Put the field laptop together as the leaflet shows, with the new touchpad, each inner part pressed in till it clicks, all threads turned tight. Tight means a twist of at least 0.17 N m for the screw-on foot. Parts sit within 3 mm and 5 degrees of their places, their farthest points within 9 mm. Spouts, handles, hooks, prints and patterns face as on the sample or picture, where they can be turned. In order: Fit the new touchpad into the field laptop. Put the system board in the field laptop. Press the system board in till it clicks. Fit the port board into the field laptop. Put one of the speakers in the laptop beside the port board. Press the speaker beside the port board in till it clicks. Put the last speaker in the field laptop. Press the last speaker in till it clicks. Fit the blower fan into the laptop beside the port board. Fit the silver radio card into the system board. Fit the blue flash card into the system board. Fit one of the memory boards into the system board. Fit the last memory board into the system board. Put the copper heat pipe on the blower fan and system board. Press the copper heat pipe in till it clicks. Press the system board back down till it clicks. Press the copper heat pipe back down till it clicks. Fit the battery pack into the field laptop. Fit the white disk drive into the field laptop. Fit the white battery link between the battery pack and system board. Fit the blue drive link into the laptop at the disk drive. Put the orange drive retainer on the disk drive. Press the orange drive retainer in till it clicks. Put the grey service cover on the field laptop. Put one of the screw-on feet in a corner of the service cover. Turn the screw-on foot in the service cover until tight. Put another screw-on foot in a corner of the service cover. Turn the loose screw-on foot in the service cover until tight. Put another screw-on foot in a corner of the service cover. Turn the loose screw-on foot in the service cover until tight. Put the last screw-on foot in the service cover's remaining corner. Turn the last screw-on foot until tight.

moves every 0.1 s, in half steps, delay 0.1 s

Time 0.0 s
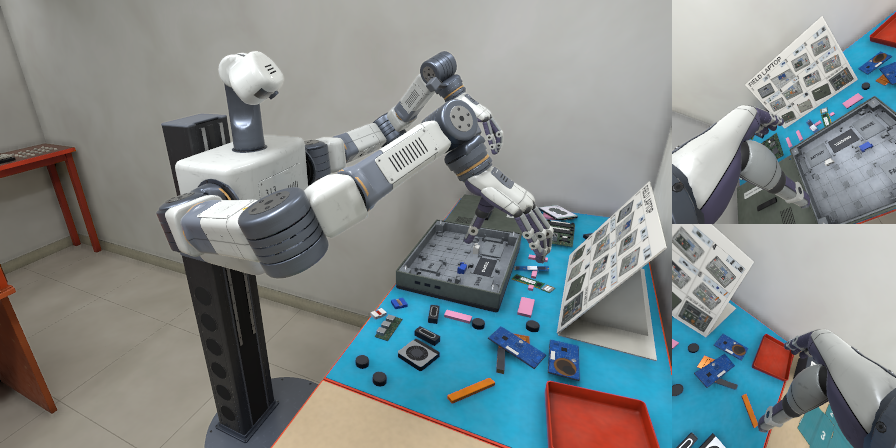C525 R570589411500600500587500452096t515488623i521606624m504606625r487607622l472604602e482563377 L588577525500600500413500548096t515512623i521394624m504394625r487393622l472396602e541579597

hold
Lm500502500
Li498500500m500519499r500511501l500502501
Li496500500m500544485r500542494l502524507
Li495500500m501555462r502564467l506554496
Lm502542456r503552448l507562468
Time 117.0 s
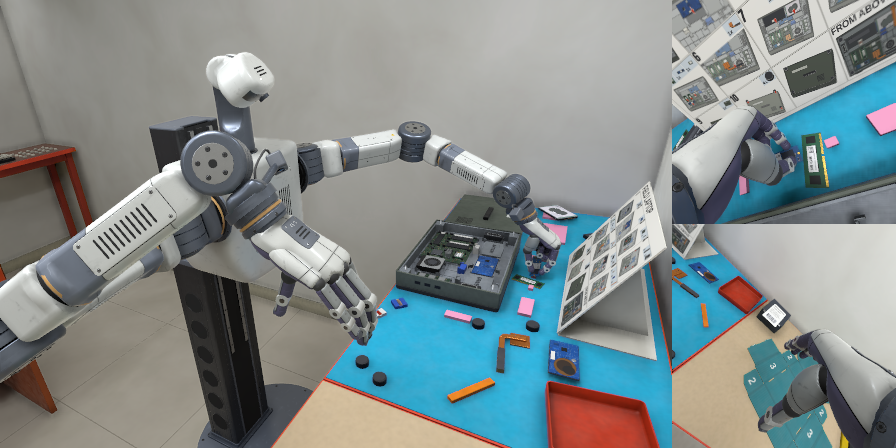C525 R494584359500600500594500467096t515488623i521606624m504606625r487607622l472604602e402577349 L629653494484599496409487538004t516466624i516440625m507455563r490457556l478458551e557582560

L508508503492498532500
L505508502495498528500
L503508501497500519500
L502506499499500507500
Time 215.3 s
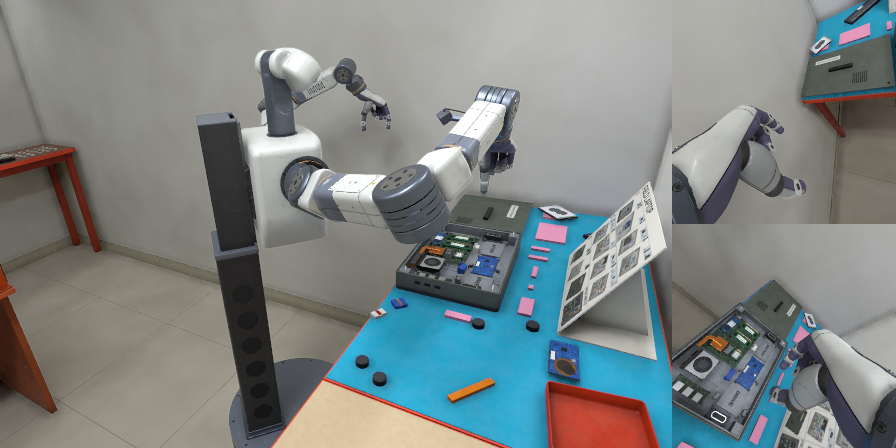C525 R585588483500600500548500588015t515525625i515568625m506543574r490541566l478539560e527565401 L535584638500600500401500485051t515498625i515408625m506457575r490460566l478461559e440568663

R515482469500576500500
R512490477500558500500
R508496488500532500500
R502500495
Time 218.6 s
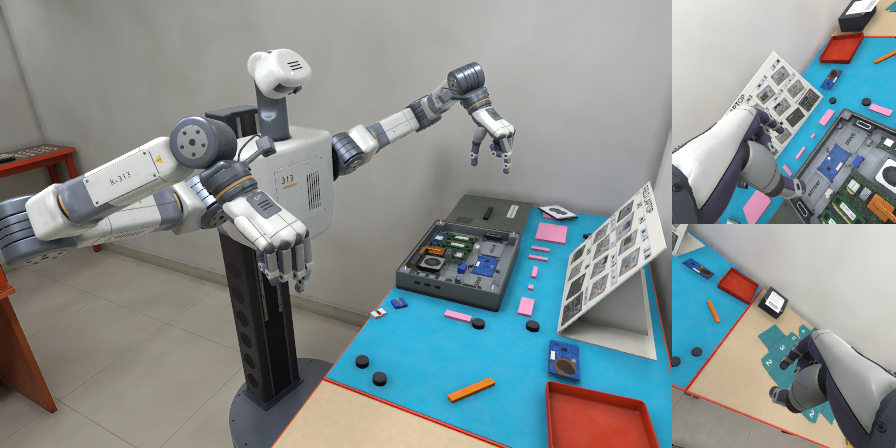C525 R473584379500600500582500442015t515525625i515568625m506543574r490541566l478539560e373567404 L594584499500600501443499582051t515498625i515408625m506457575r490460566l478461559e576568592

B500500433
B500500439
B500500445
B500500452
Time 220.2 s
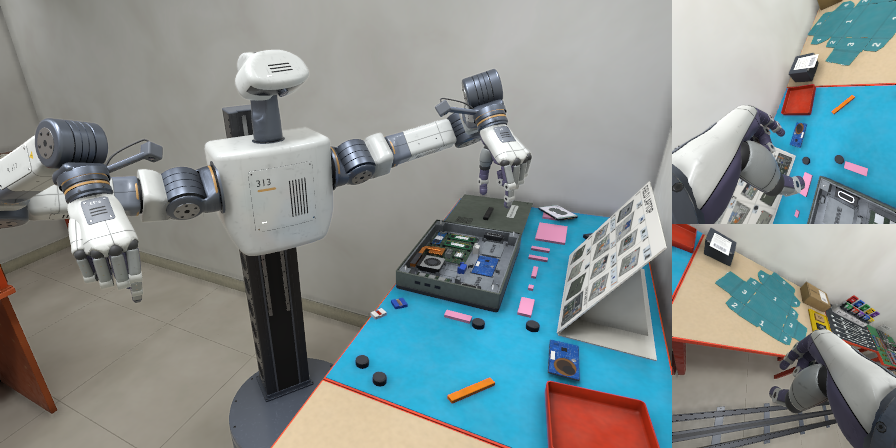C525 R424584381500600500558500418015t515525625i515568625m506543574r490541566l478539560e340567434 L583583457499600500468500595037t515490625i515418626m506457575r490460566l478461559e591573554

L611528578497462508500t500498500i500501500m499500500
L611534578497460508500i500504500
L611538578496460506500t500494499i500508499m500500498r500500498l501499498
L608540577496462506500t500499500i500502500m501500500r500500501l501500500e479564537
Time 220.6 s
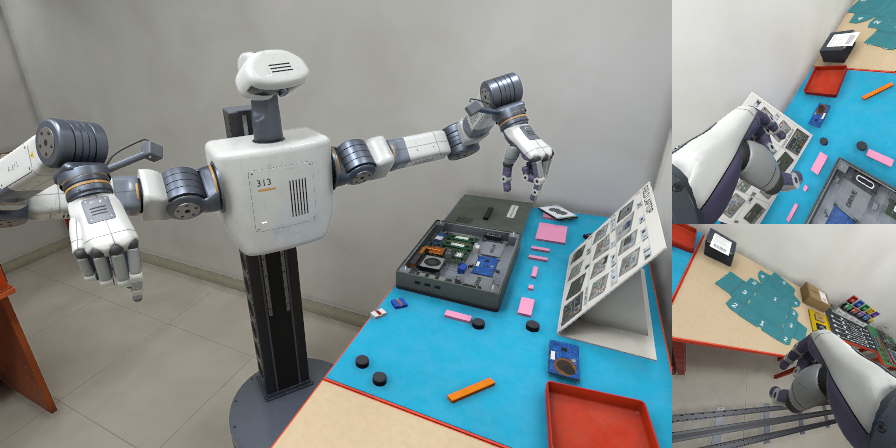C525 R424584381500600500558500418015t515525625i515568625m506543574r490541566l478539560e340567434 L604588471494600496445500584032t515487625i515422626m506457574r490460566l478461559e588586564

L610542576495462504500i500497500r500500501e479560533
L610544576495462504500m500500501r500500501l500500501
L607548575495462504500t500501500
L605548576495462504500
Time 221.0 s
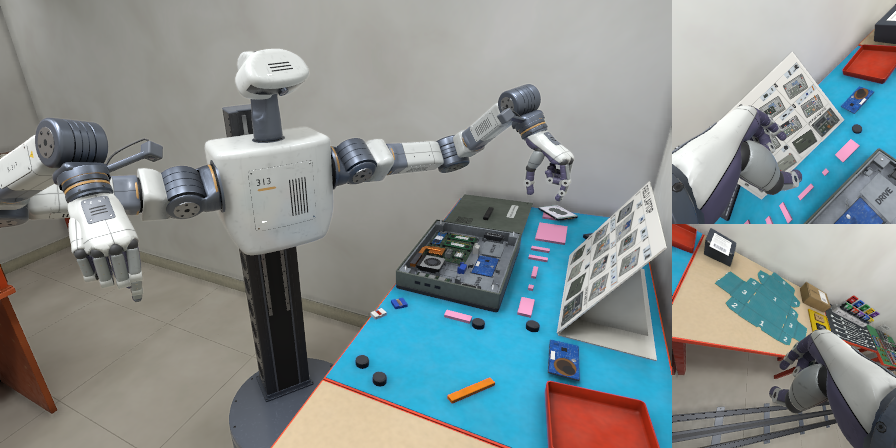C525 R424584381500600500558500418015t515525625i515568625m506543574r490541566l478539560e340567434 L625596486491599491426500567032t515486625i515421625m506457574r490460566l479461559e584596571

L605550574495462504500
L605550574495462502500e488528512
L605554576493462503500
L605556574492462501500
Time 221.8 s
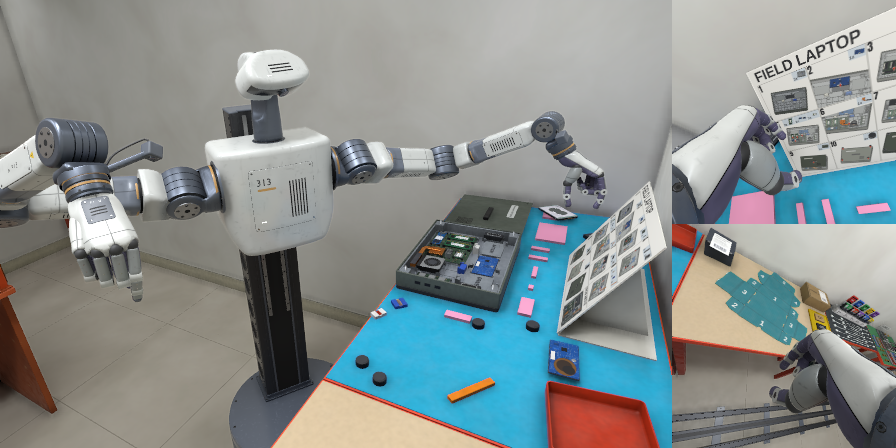C525 R424584381500600500558500418015t515525625i515568625m506543574r490541566l478539560e340567434 L665617515494597478403499523032t515486625i515421625m506457574r490460566l479461559e581602574

L600564570493464499500e511484486
L600566568493464499500e518476477
L597570567493464499500
L591570563493466499500
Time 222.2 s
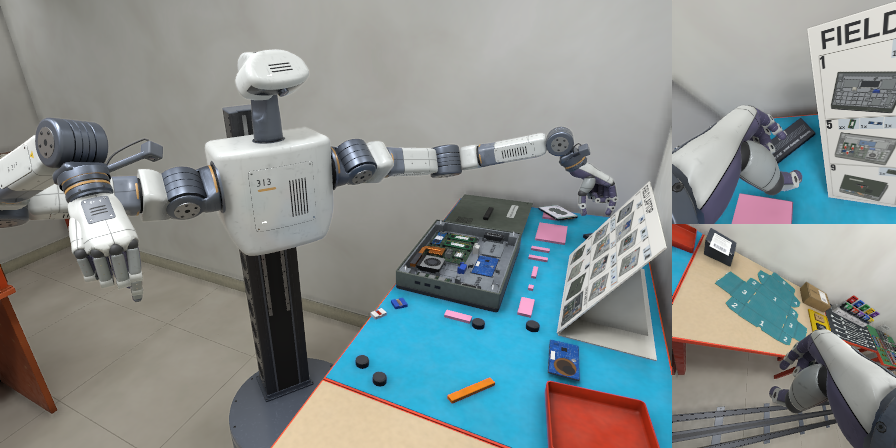C525 R424584381500600500558500418015t515525625i515568625m506543574r490541566l478539560e340567434 L682628527498596473400499503032t515486625i515421625m506457574r490460566l479461559e583599571

L572558549495474498500e529434457
L553542536496482495500e527436453
L533526521500488496500
hold
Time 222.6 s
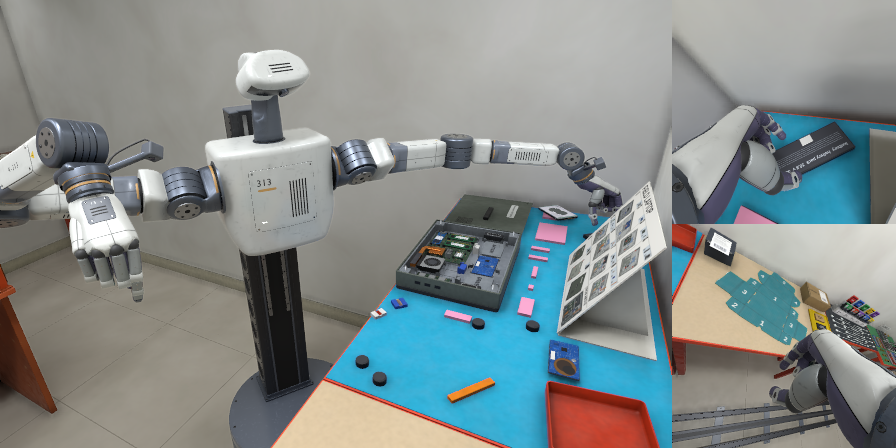C525 R424584381500600500558500418015t515525625i515568625m506543574r490541566l478539560e340567434 L696642538504595469401499485032t515486625i515421625m506457574r490460566l479461559e590587561

hold
hold
hold
hold
hold
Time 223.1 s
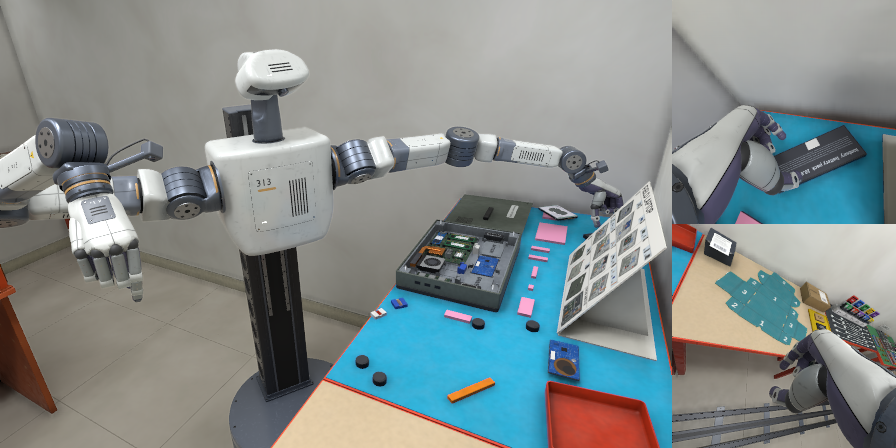C525 R424584381500600500558500418015t515525625i515568625m506543574r490541566l478539560e340567434 L698642538505595470402500482032t515486625i515421625m506457574r490460566l479461559e590586560

L501500497
L501500497
hold
hold
L501510488
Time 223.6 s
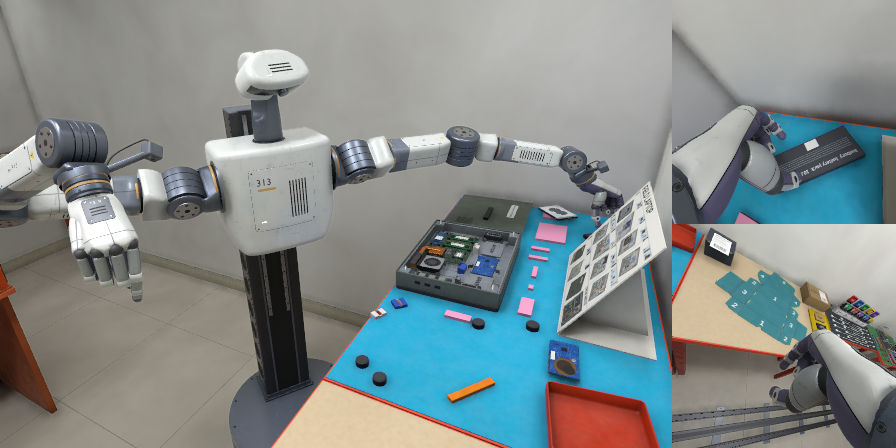C525 R424584381500600500558500418015t515525625i515568625m506543574r490541566l478539560e340567434 L698642538505595470402500483032t515486625i515421625m506457574r490460566l479461559e590585560

L503522477
L507540462
L509550455
Re500500500 L506546464e512514458
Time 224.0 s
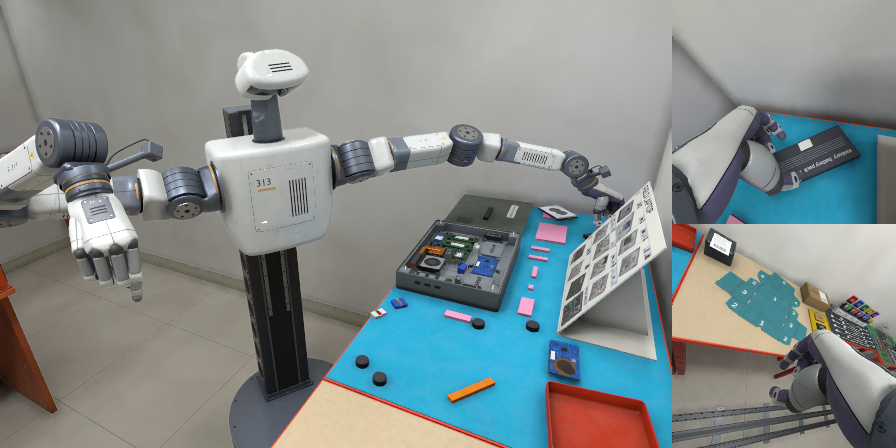C525 R424584381500600500558500418015t515525625i515568625m506543574r490541566l478539560e340567434 L699646534505595470402500483032t515486625i515421625m506457574r490460566l479461559e592584556

L503536481
L500522500
L500514500497500499500
L500508500
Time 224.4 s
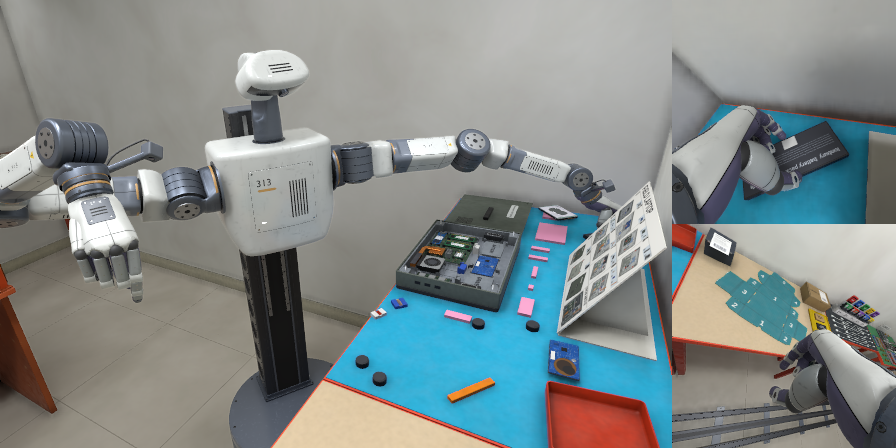C525 R424584381500600500558500418015t515525625i515568625m506543574r490541566l478539560e340567434 L699653529505595470402500483032t515486625i515421625m506457574r490460566l479461559e594586549

hold
hold
hold
Lt500495500i500505500
hold
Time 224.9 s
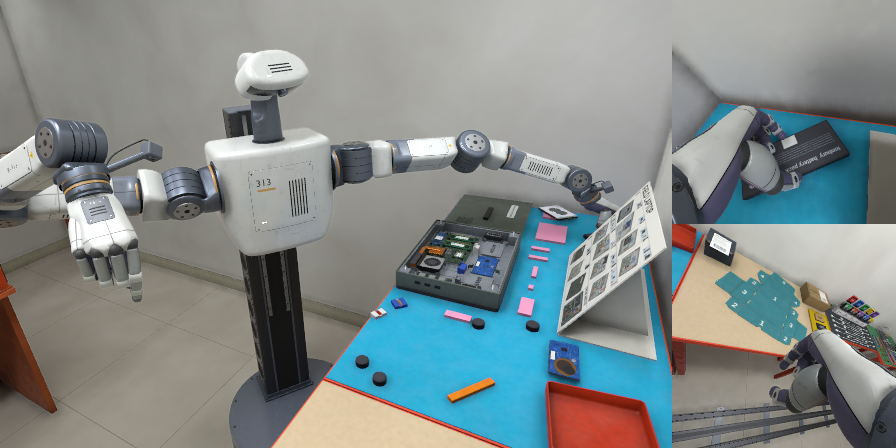C525 R424584381500600500558500418015t515525625i515568625m506543574r490541566l478539560e340567434 L699654530506595469402500482031t515485625i515422625m506457574r490460566l479461559e594587549

hold
Lt500495500i500505500
Lt500495500i500505500
Li500505500
Lt500495500
Lt500493499i501507499r500500499
Lt500485497i501515497m500500497r500500497l500500497
Lt501478495i502521495
Lm500500497r500500497l501500497
Lm500500497r500500497l501499498
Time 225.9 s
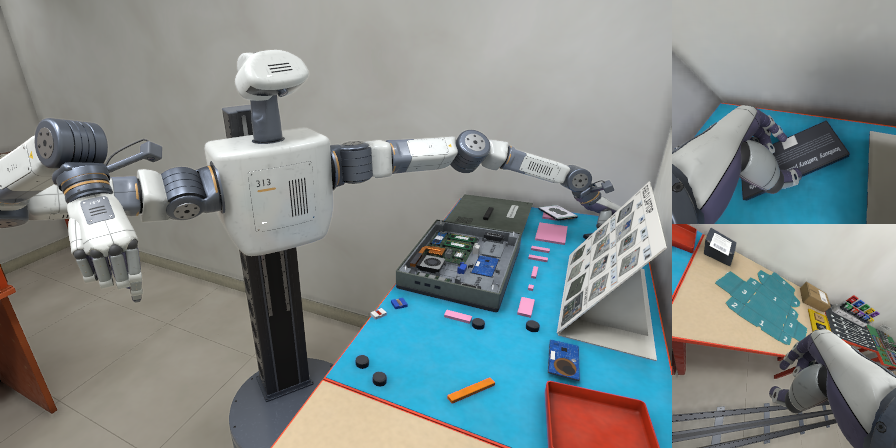C525 R424584381500600500558500418015t515525625i515568625m506543574r490541566l478539560e340567434 L699654530506595469402500482028t516483625i515424626m506457572r490460564l479461557e594587549

Lm500500497l501499498
Lm500500497r500500497l500500498
Lm500500497r500500497l500500498
hold
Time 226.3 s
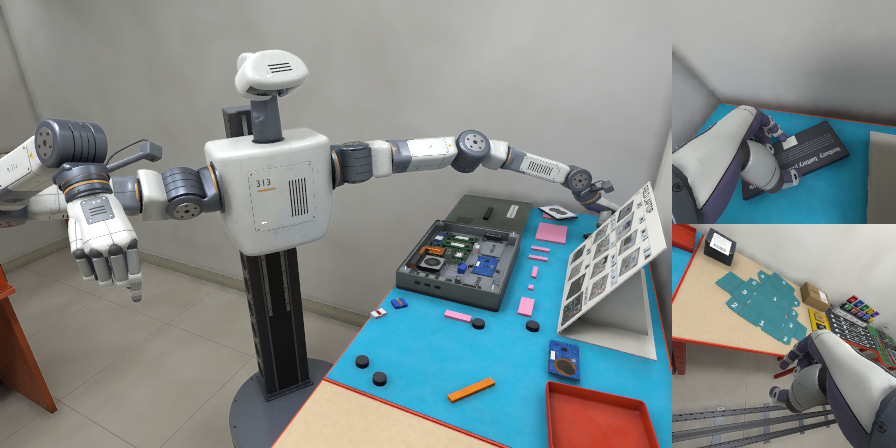C525 R424584381500600500558500418015t515525625i515568625m506543574r490541566l478539560e340567434 L699654530506595469402500482028t516483625i515424626m506457567r490460560l479460554e594587549

Lm500500497r500499497l500499498
hold
hold
Lm500499498r500499499l500499499
hold
hold
L502502499500500500500m500499499r499499499
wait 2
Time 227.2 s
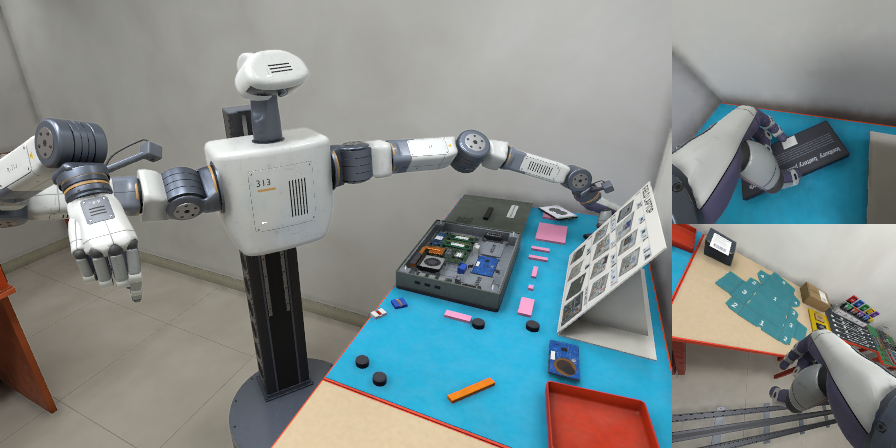C525 R424584381500600500558500418015t515525625i515568625m506543574r490541566l478539560e340567434 L700654530506595469402500482028t516483625i515424626m506455563r490458556l478458551e594587549

L500502500
L500500500
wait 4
Lt501481496i502519496m500500501r500499500
Lt500489498i501510498m500501505r500501504l501501503
Lt499499500i500499500m500502510r500502508l501503505
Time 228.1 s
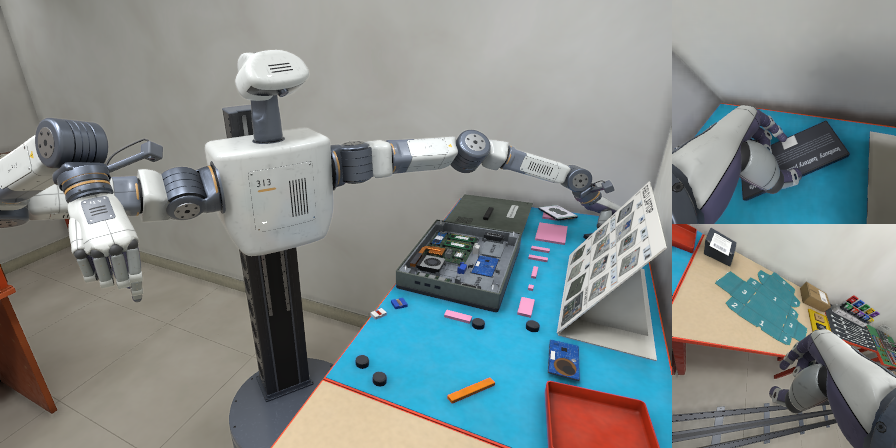C525 R424584381500600500558500418015t515525625i515568625m506543574r490541566l478539560e340567434 L700654529506595469402500482029t516483625i515424626m506455563r490458556l478458551e594587549

Lt499503500i500496500m500500508r500501506l500502504
Li500495500m500500506r500500503
Lt499504500m500500503r500500502l500500502
Lr500500502
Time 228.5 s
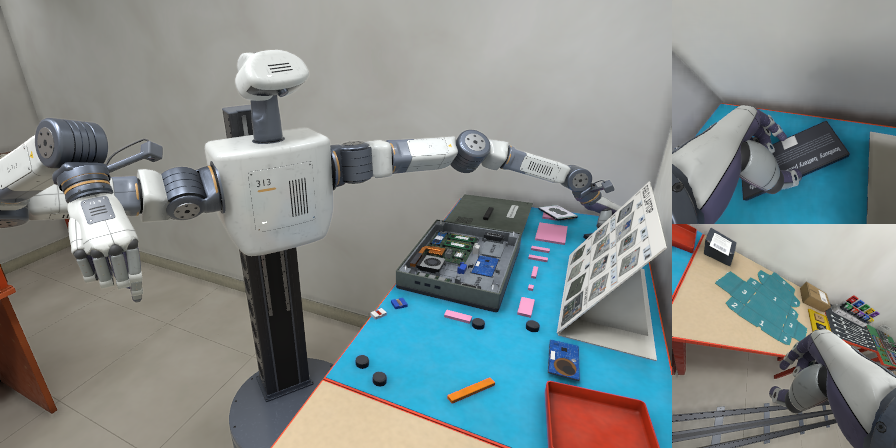C525 R424584381500600500558500418015t515525625i515568625m506543574r490541566l478539560e340567434 L700653530506595469402500482031t515485625i515421626m506456572r490459563l478461556e594587549

Lt499503500i500500499r500500502
Li500501500r500500502l501500502
L499502498
L497490497501500502500t500502499
L497466497l500500501
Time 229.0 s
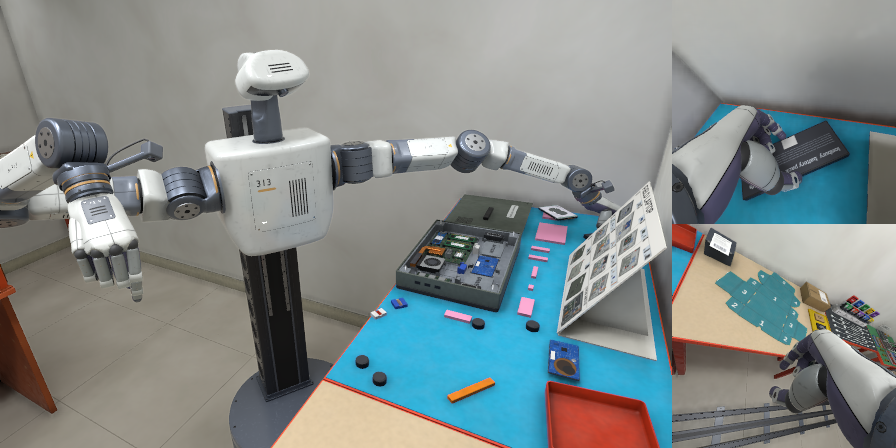C525 R424584381500600500558500418015t515525625i515568625m506543574r490541566l478539560e340567434 L700654529506595469402500482033t515487625i515420625m506456574r490459566l479461559e594587549

L500452500t500500499
L501452502t500499500e493494525
L501468502t500498501e495500518
L500484500e497502512
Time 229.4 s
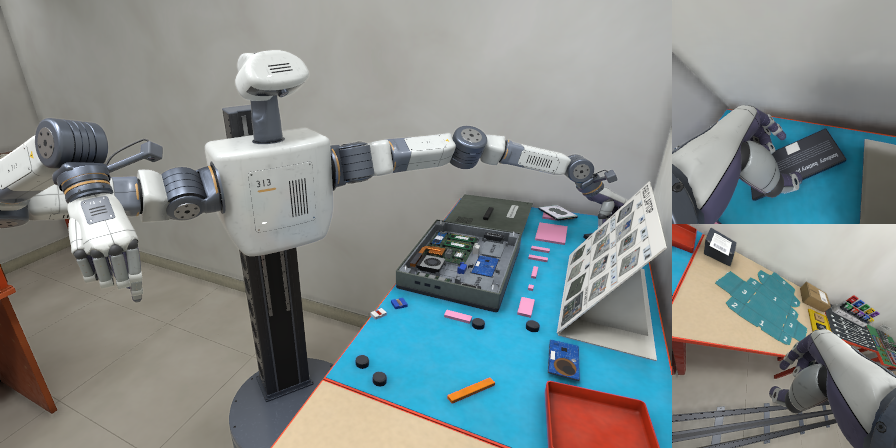C525 R424584381500600500558500418015t515525625i515568625m506543574r490541566l478539560e340567434 L699645529505595469402500482034t515488624i515421626m506456574r490459566l478461560e593584553

L500496500
hold
hold
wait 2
L501500502
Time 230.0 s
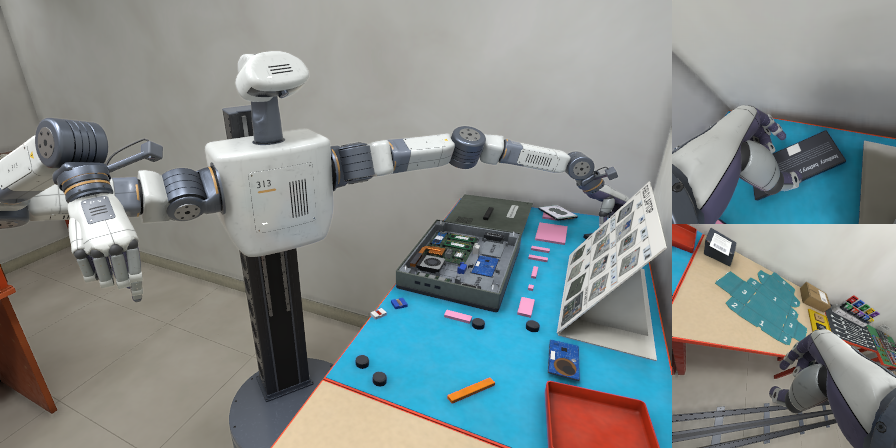C525 R424584381500600500558500418015t515525625i515568625m506543574r490541566l478539560e341567434 L699644529505595469402500482033t515486625i515421626m506456574r490459566l478461560e592585554

hold
hold
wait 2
R500494500e500494500 L500494500e499494503
R500482500e500482500 L500482500e499482503
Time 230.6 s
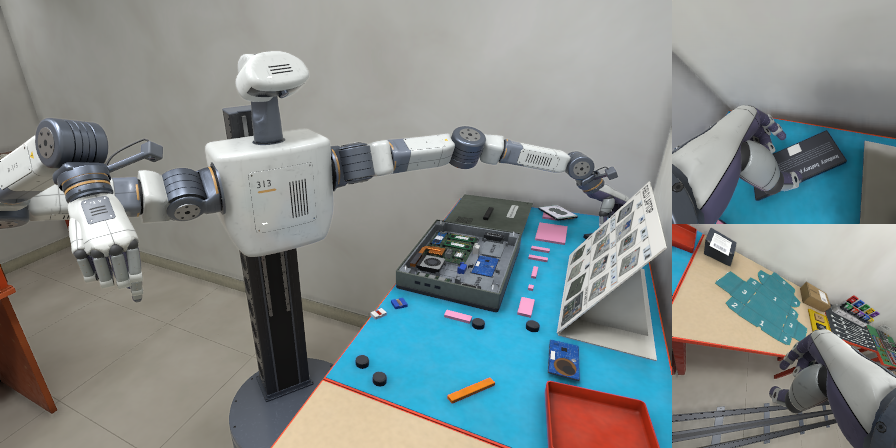C525 R424584381500600500558500418015t515525625i515568625m506543574r490541566l478539560e341567434 L699644530505595469402500482033t515486625i515421626m506456574r490459566l478461560e592585554

R500466500e500466500 L500468500e499466503
R500452500e500454500 L498454501e499456503
R500442500e502448499 L498442501e498450505
R500442500e502448499 L500442500e498452505
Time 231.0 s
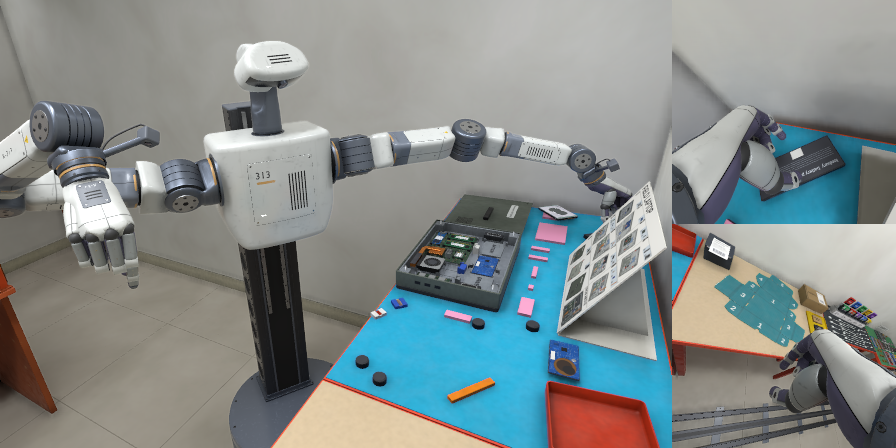C525 R424577381500600500558500418015t515525625i515568625m506543574r490541566l478539560e341562434 L699637530505595469402500482033t515486625i515421626m506456574r490459566l478461560e592580554

R500452500e500454500 L500452500e500454500
R500458500e500456500 L501458502e500456500
R500458500e500458500 L500456500e500456500
R500458500e500458500 L500456500e500458500
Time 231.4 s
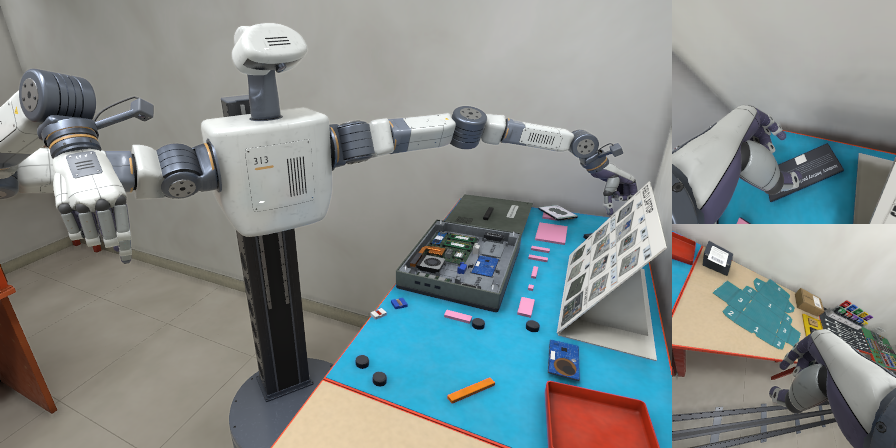C525 R424566381500600500558500418015t515525625i515568625m506543574r490541566l478539560e341550434 L699626530505595469402500482033t515486625i515421626m506456574r490459566l478461560e592568555

R500458500e500458500 L500460500e500458500
R500458500e498458501 L500460500e500458500
R500458500e498458501 L500458500e500456500
R500456500e498456501 L500456500e499454503
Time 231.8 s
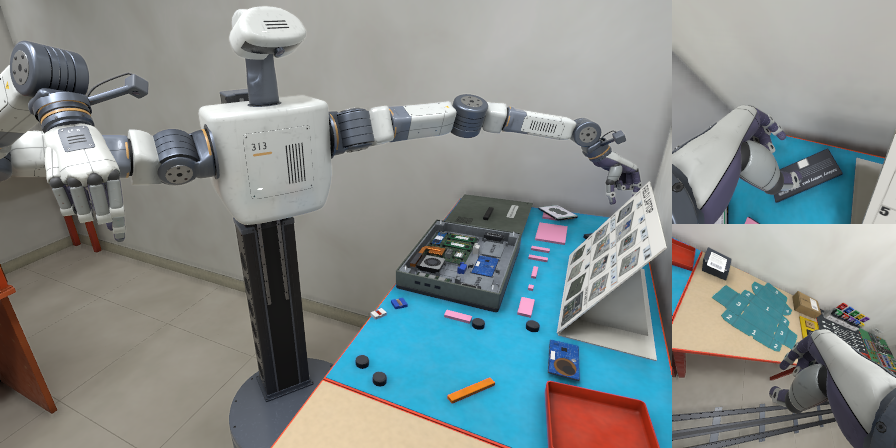C525 R424559381500600500558500418015t515525625i515568625m506543574r490541566l478539560e341544434 L699619530505595469402500482033t515486625i515421626m506456574r490459566l478461560e592562554

R500454500e500454500 L500454500e501452502
R500454500e500454500 L500452500e500454500
R500458500e498458501 L500456500e500456500
R500466500e496460502 L500466500e501456497
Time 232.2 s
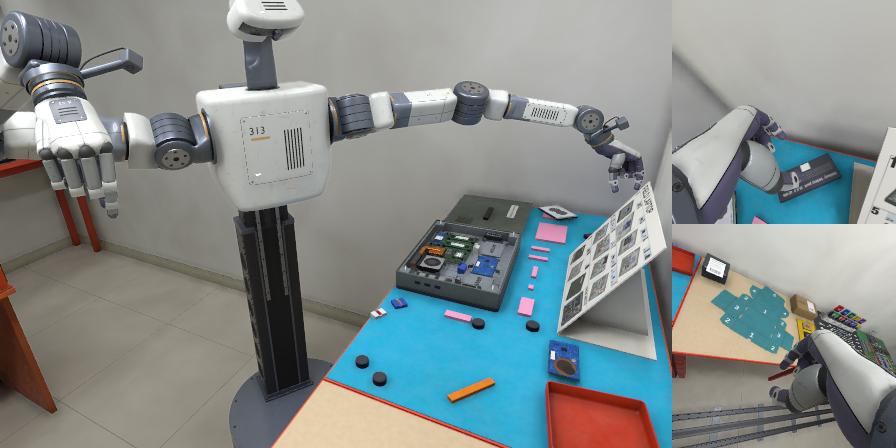C525 R424549381500600500558500418015t515525625i515568625m506543574r490541566l478539560e341533434 L699609530505595469402500482033t515486625i515421626m506456574r490459566l478461560e592551555

R500480500e496472502 L500480500e501470497
Le501486497
L500500500
hold
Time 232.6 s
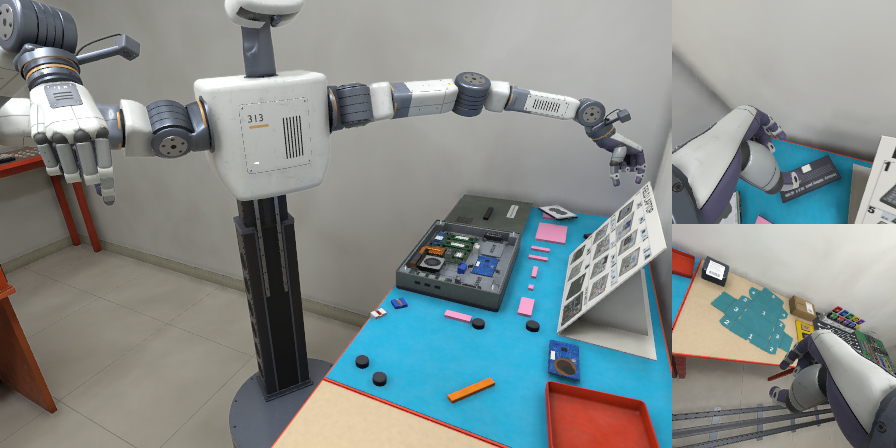C525 R424547381500600500558500418015t515525625i515568625m506543574r490541566l478539560e340530434 L699607530505595469402500482033t515486625i515421626m506456574r490459566l478461560e592548554

hold
hold
L475494498503512501500t500495500i500505500
L446490495504524500500
L407492493506538499500i500505500
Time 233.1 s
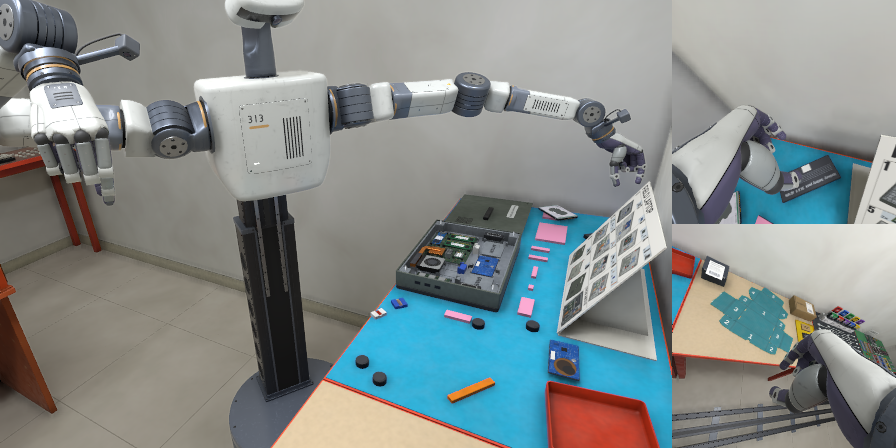C525 R424547381500600500558500418015t515525625i515568625m506543574r490541566l478539560e340530434 L698607529504595470401499484031t515485625i515421626m506456574r490459566l478461560e592548556

L381496493506548499500t500496500i500505500
R499498503 L366502493508554499500t500495500i500505500e425562609
L361510491510558498500i500506500e426556591
L359518487510560498500t500495500i500506500e427546578
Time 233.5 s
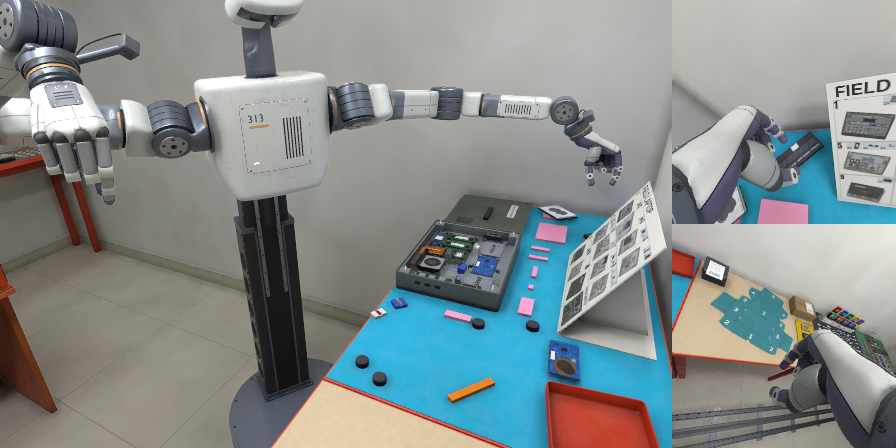C525 R424546381500600500558500418015t515525625i515568625m506543574r490541566l478539560e341530434 L674606528496597475402501517021t515479625i515429626m506456574r490459566l478461560e576560583

L361522487508558499500t500495500i500506500e430536565
L362526488508558499500t500494500i500506500e433530556
L360528489508558499500t500494500i500506500e431524552
L362530488507558497500t500494500i500506500e432524545
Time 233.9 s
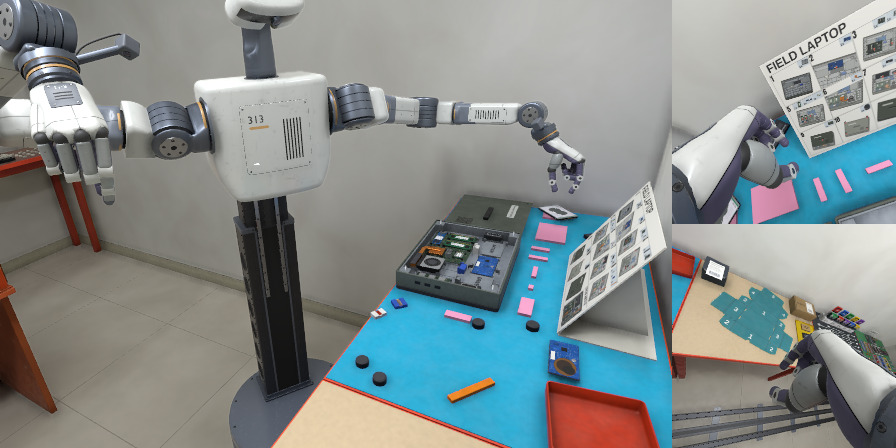C525 R424546381500600500558500418015t515525625i515568625m506543574r490541566l478539560e341530434 L651610526492598483412501548013t515474625i515435626m506456574r490459566l478461560e565566592

L362534488507558497500t500495500i501506500e434524540
L362536488507556495500t500494500i501505500
L362540488507556495500t500494500
L363542490505556496500t500494498i500507498e437510530
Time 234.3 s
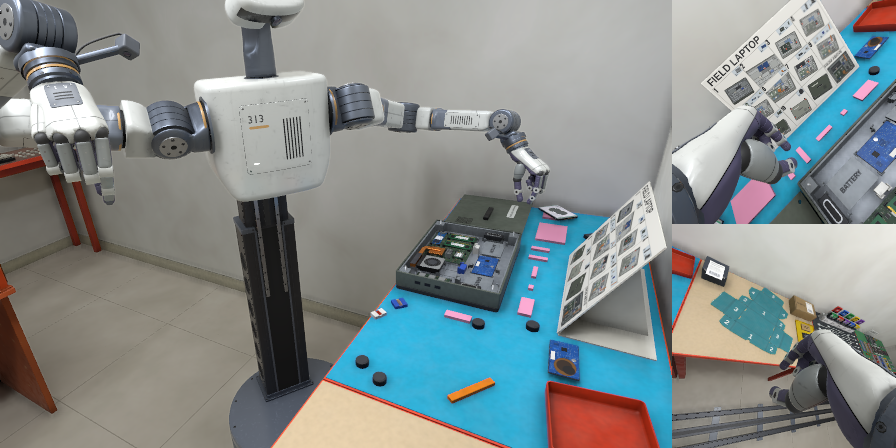C525 R424546381500600500558500418015t515525625i515568625m506543574r490541566l478539560e341530434 L622616524492599493439501580001t515466625i516443626m506456574r490459566l478461560e549570602

L363544490504558494500t500498500i500501500e441492530
L363548490504556494500e454452533
L365550491504554494500e476412530
L365556491502554495500e499396518
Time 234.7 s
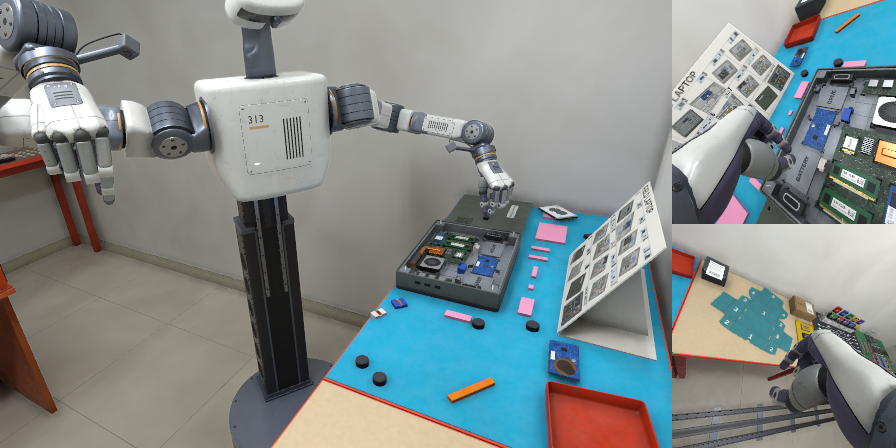C525 R424546381500600500558500418015t515525625i515568625m506543574r490541566l478539560e341529434 L596625522495600499472500596000t515463625i516445626m506456574r490459566l478461560e540563607

L372558493499552494500e516398506
L397554495499542494500e532416493
L427546497500528496500e538442483
L462526497500516500500e529468487
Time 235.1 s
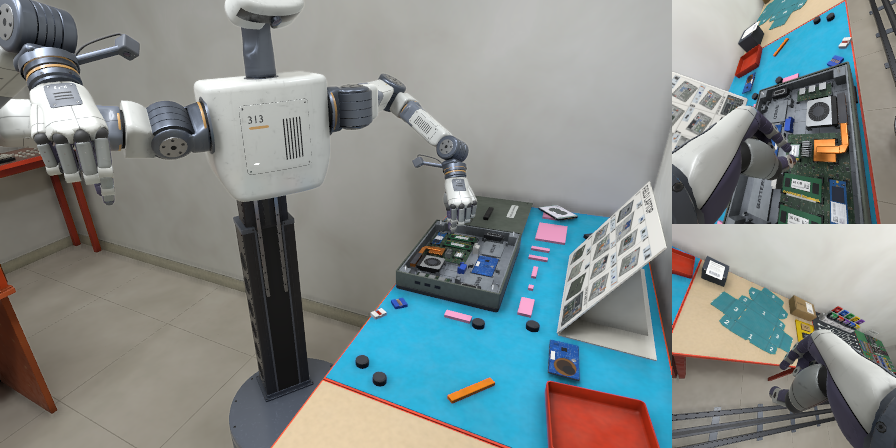C525 R424547381500600500558500418015t515525625i515568625m506543574r490541566l478539560e341530434 L576634521500600500501500600000t515463625i516444626m506456574r490459566l478461560e543549608

L485512500
L498502501
hold
hold
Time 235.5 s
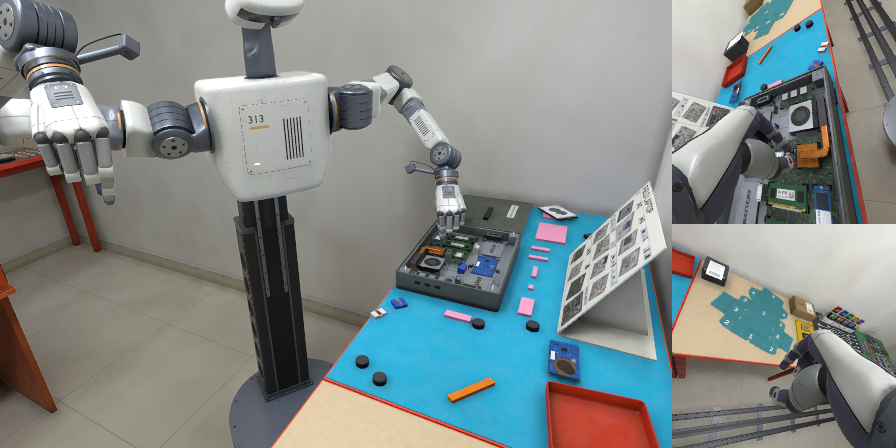C525 R424546381500600500558500418015t515525625i515568625m506543574r490541566l478539560e341530434 L571637520500600500508500600000t515463625i516444626m506456574r490459566l478461560e546545606

L496510500
L491522500500498500500
L487534501
L486538502
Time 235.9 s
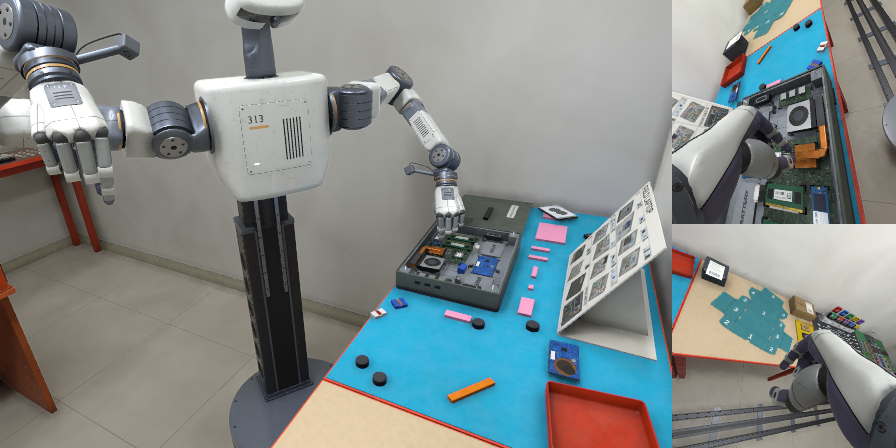C525 R424546381500600500558500418015t515525625i515568625m506543574r490541566l478539560e341530434 L570640520500600500507500600000t515463625i516444626m506456574r490459566l478461560e548546606

L487532501
L494522501
L498514501
L500510500
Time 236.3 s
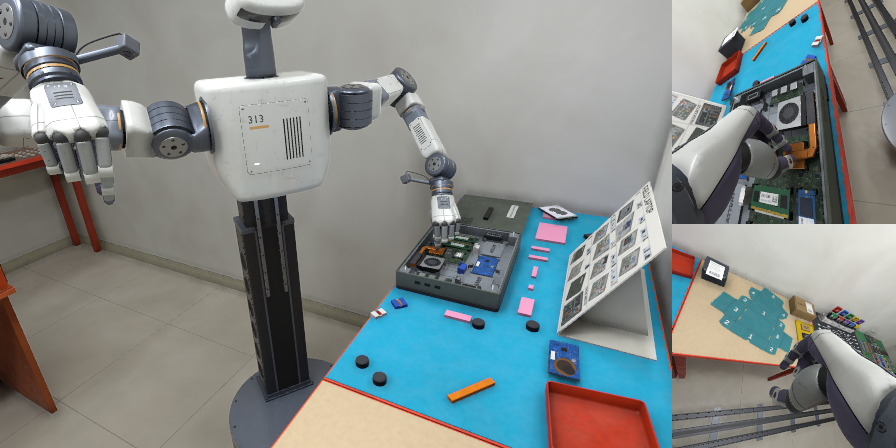C525 R424546381500600500558500418015t515525625i515568625m506543574r490541566l478539560e341530434 L568645520500600500507500600000t515463625i516444626m506456574r490459566l478461560e550547605

hold
hold
Lt500499499i499498500
hold
hold
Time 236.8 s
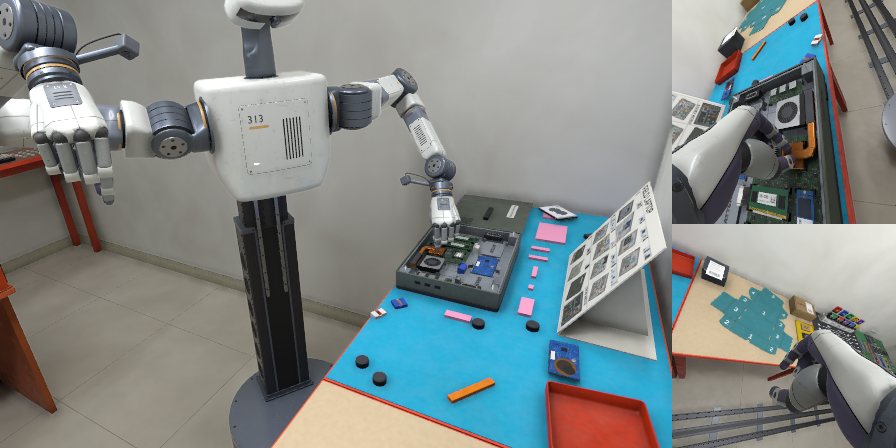C525 R424546381500600500558500418015t515525625i515568625m506543574r490541566l478539560e341530434 L568646520500600500507500600000t515463625i516445625m506456574r490459566l478461560e550547604

L501510502
L501514502
L501518502
L501522502i499498500e505512498
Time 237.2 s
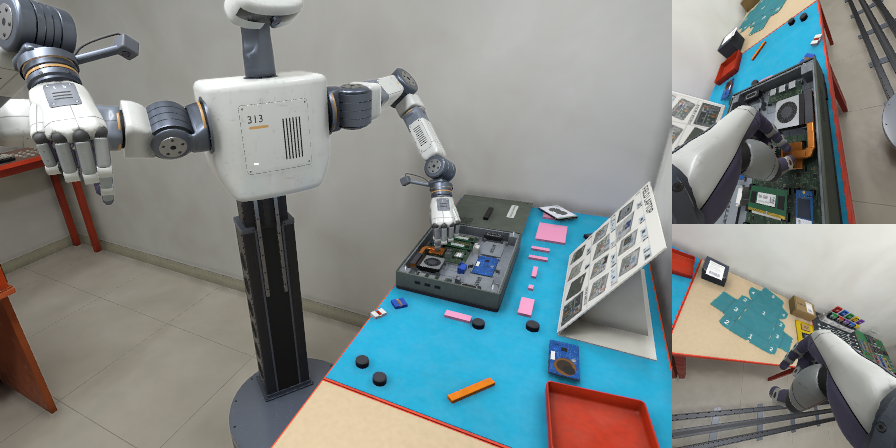C525 R423546381500600500558500418015t515525625i515568625m506543574r490541566l478539560e341530434 L568646520500600499507501600000t514464624i516444625m506456574r490459566l478461560e550548604

L503526501i500499500e507514497
L503528503t502492498i501506498m500500499r500500499l501500499
L503528503m500500497r500500497l501500498
Ll501500497
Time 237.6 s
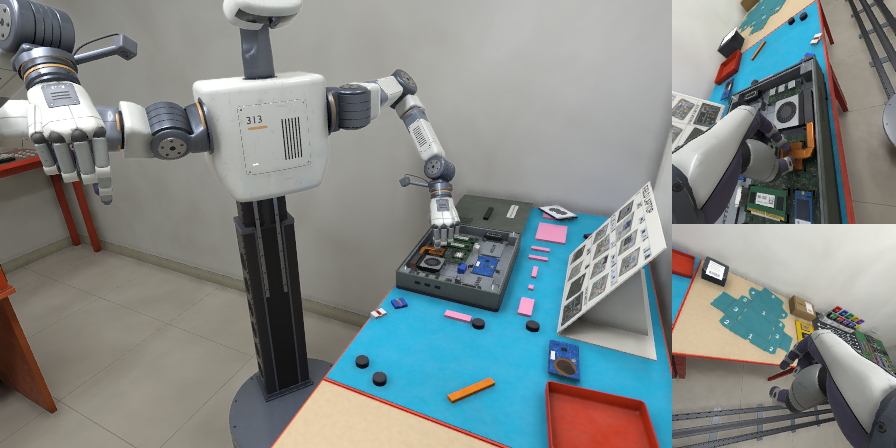C525 R423546381500600500558500418015t515525625i515568625m506543574r490541566l478539560e341530434 L567647520500600499507501600000t514464624i516444625m506456573r490459566l479461559e551548604

Lm500500497r500500497
hold
hold
L503520503t501496499i500503499
L503512503t500501500i500501500m500500501r500500501
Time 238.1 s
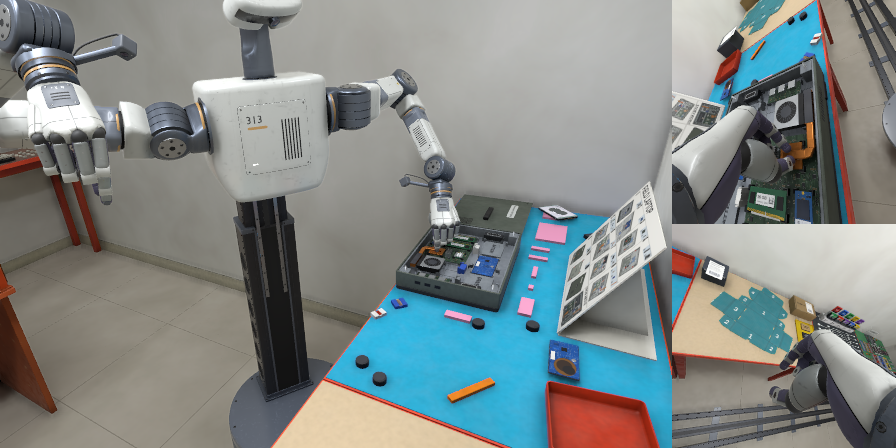C525 R423547381500600500558500418015t515525625i515568625m506543574r490541566l478539560e341530434 L567647520500600500507500600000t514464624i516445625m506456570r490459562l479461556e551548604

L503506503t500503500i500498500
L502502504t500504500i500497500
L502500504t500503500
L501498502
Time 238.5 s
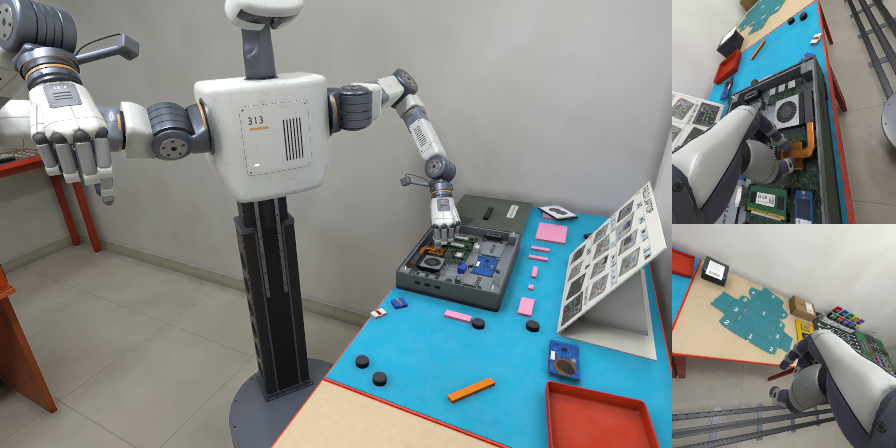C525 R424546381500600500558500418015t515525625i515568625m506543574r490541566l478539560e341530434 L568647520500600500507500600003t514468624i516443624m506456571r490460563l479461557e550548605

L500492500i499498500
L500488500
Li499498500l500500501
L500496500i500498501m500500501r500500501l500500502
